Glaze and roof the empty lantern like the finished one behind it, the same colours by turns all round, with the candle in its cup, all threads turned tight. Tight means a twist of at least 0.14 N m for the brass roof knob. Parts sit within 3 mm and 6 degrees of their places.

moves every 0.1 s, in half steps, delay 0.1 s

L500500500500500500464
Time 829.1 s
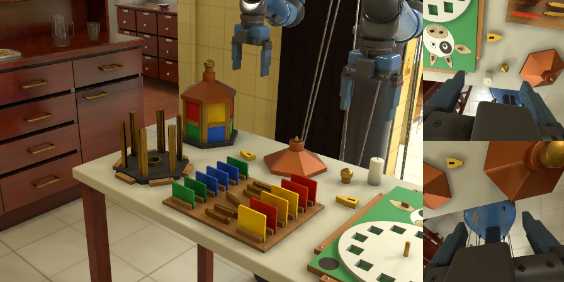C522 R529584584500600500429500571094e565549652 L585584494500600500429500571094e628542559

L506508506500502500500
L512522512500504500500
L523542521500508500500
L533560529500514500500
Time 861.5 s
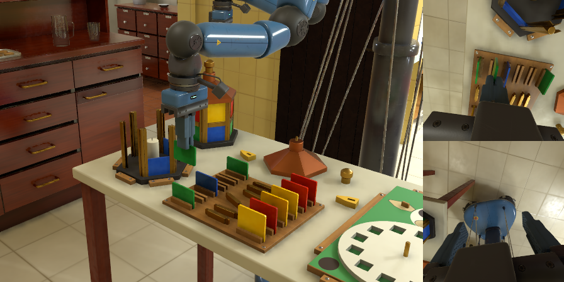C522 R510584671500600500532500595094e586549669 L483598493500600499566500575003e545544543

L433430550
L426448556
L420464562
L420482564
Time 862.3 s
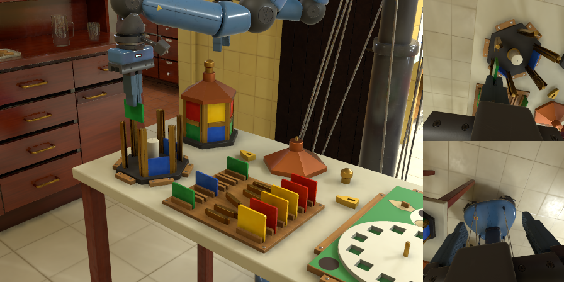C522 R510584671500600500532500595094e586549669 L453587515501600500566500575003e527537547

hold
L500498498500502502500
hold
hold
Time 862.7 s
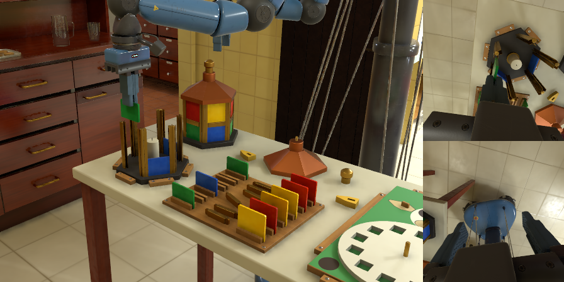C522 R510584671500600500532500595094e586549669 L453587516500600500567500574003e526536547

L502502498
L504504496
L502510496
L502516498
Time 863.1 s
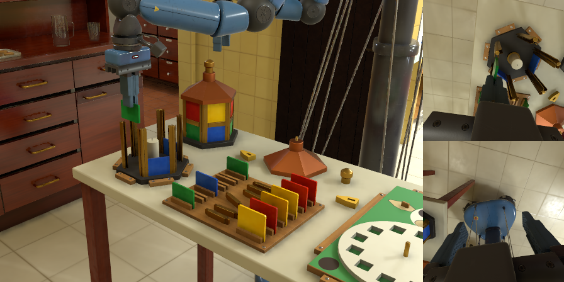C522 R510584671500600500532500595094e586549669 L453588515500600500567500574003e527537546

L502518500
L500522502
L500542502
L500564500500500498500
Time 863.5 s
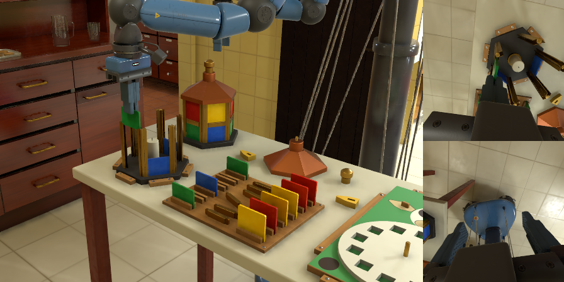C522 R510584671500600500532500595094e586549669 L453594516500600500567500574003e527537547

L500580500
L500586498
L500584498
L502574500
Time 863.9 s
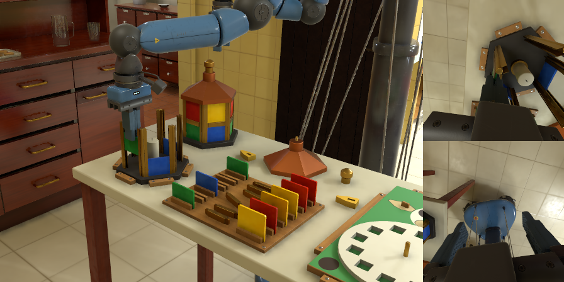C522 R510584671500600500532500595094e586549669 L453613515501600500567499574003e524535545

L502554500
L500532500
L500514500
hold
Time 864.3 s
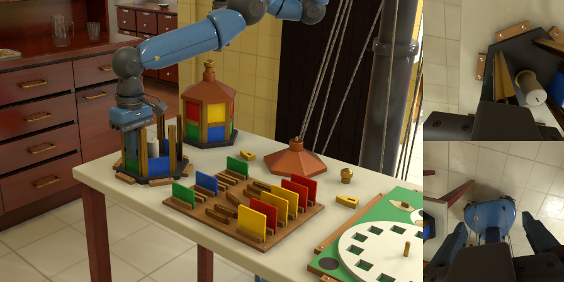C522 R510584671500600500532500595094e586549669 L453621515500600500567500574003e521532544

hold
L502500500500500500517
hold
hold
hold
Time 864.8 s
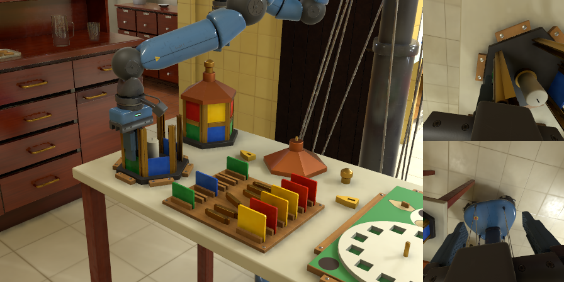C522 R510584671500600500532500595094e586549669 L453621516500600500567500574020e521532544

hold
hold
L500494500
L500474500
L500448500
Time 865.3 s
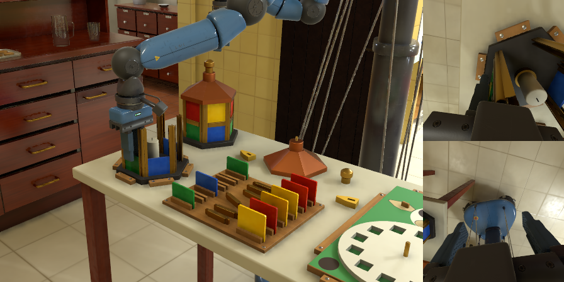C522 R510584671500600500532500595094e586549669 L453619516501600500567500574020e522533545

L500418500
L502398498
L504394494
L512408486
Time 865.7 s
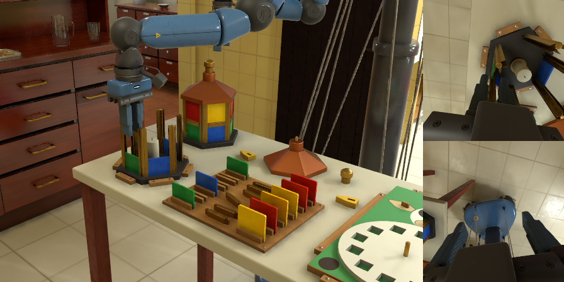C522 R510584671500600500532500595094e586549669 L453602515500600500567500574020e526536546

L533450465
L552494441
L564528428
L566548426
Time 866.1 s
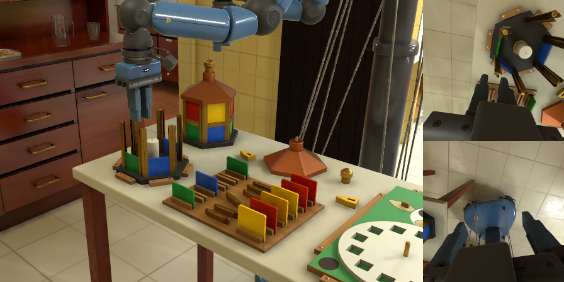C522 R510584671500600500532500595094e586549669 L461594506500600500567500574020e531538544

L564560428
L562562430
L562564434
L558564436
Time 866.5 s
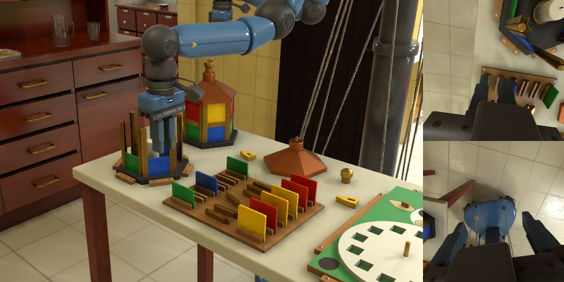C522 R510584671500600500532500595094e586549669 L477609488500600501567499574020e538540538

L550558443
L539548457
L523540475498498500500
L508534490
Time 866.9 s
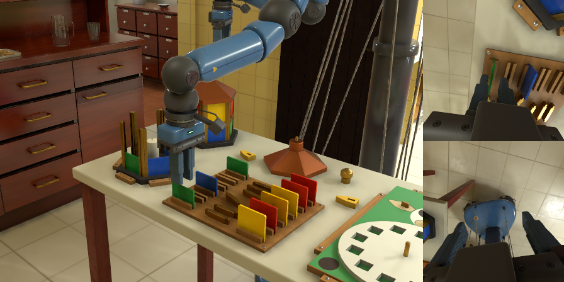C522 R510584671500600500532500595094e586549669 L485619479500600501567499574020e540539534

L500520500
L500506502500500500500
L500500500
hold
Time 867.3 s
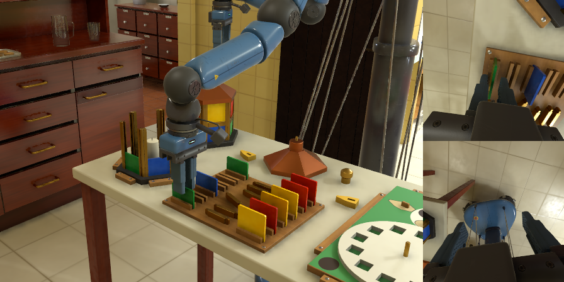C522 R510584671500600500532500595094e586549669 L486623479500600500566500575020e539538532

L500498500500500500480
hold
hold
L500500500
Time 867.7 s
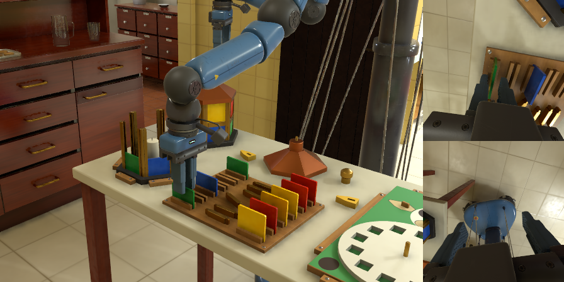C522 R510584671500600500532500595094e586549669 L486623479500600500566500575020e539538532

hold
hold
hold
hold
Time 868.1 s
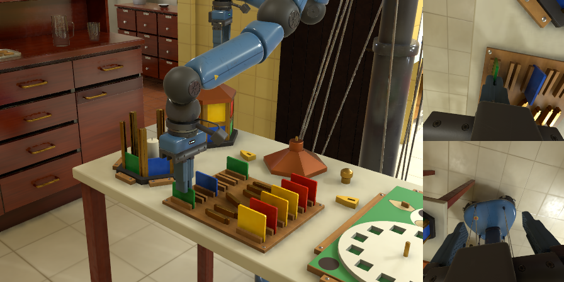C522 R510584671500600500532500595094e586549669 L486623479500600500566500575003e539538532

L500494500
L500474502
L498450504
L493426518500496502500
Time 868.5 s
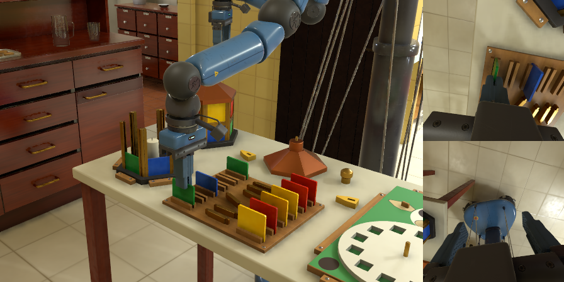C522 R510584671500600500532500595094e586549669 L485617479500600500566500575003e540539534

L487410536500490500500
L478410555500482500500
L472418567500474500500
L470426573502468500500
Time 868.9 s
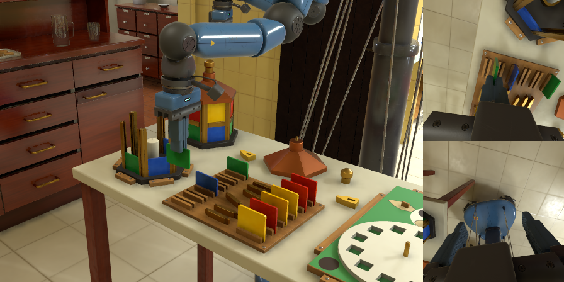C522 R510584671500600500532500595094e586549669 L482601488499600499558501581003e543542539

L470434575502464498500
L470450571502462498500
L470468569502462500500
L470482567502462500500
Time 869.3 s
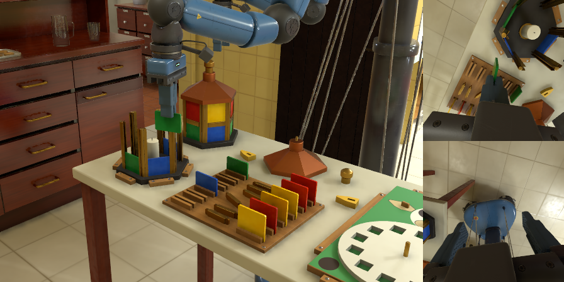C522 R510584671500600500532500595094e586549669 L475587505500600500531500595003e541544547

L472490567500462500500
L472494567500462500500
L472498567500464500500
L470498569502462500500
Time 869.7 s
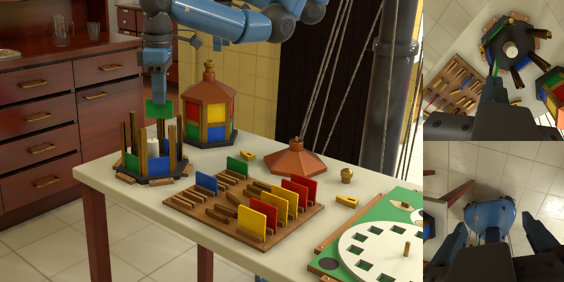C522 R510584671500600500532500595094e586549669 L469586518500600499507500600003e540544550

L470500575502462502500
L468500579500464502500
L468502581500468500500
L472504565502476500500
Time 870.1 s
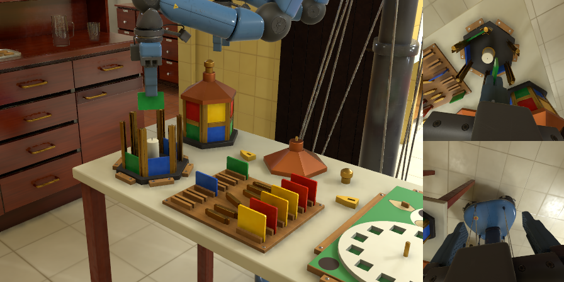C522 R510584671500600500532500595094e586549669 L462586535500600499479501598003e538544556

L481506545502486500500
L491504522500494500500
hold
hold
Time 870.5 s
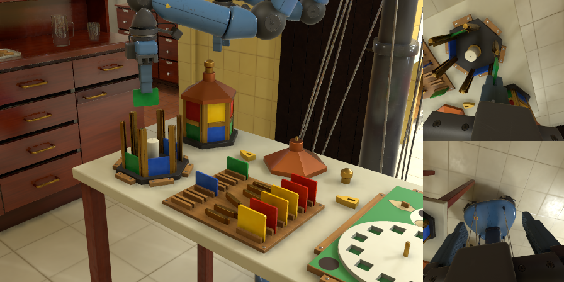C522 R510584671500600500532500595094e586549669 L459587543500600500470501595003e536543559

hold
L500500500
L500504502500498500500
L500514502
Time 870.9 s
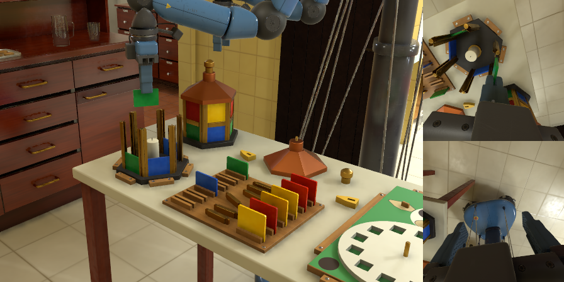C522 R510584671500600500532500595094e586549669 L459588543500600500469500595003e536543559

L500520500500498502500
L500522500
L500532500
L500552500
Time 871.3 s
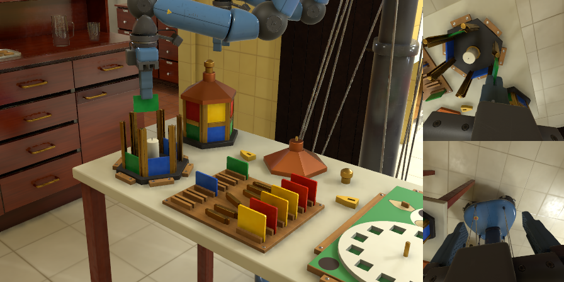C522 R510584671500600500532500595094e586549669 L459593543499600500468500595003e537544559

L500572500
L500586500
L500588500500500500500
L500580500
